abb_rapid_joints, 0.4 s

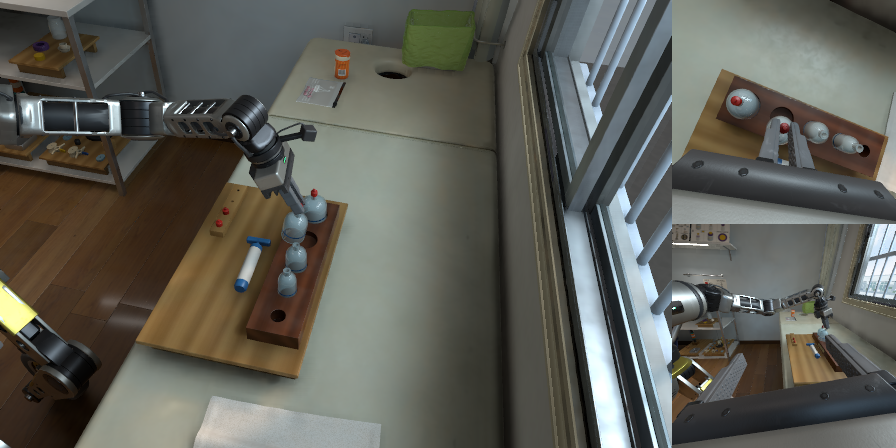R joints 42 26 -10 98 -61 87 -61, 423 -90 981, -17 98 -7, 95 18 25, 110. L joints 64 50 -39 73 -130 91 30, 586 448 836, 39 17 -90, 39 -92 0, 13. Torso joints 244. Base. Camera 942 -212 1510, -28 66 -69, 90 43 5
T_ROB_R: MoveAbsJ [41.9,25.6,-10.0,97.8,-61.3,87.5,-60.5], vmax, fine, tool0;
T_ROB_R: g_MoveTo 110.0;
T_ROB_L: MoveAbsJ [63.7,50.4,-38.8,73.4,-129.9,91.0,30.1], vmax, fine, tool0;
T_ROB_L: g_MoveTo 12.8;
Set_torso [243.6];
Set_base [0.0,0.0,0.0];

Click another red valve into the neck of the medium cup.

T_ROB_R: MoveAbsJ [42.0,25.5,-10.1,97.6,-61.4,87.5,-60.6], vmax, fine, tool0;
T_ROB_L: MoveAbsJ [63.0,49.1,-39.5,69.8,-130.6,87.9,28.7], vmax, fine, tool0;
T_ROB_L: g_MoveTo 0.2;
Set_base [-0.1,0.0,0.0];
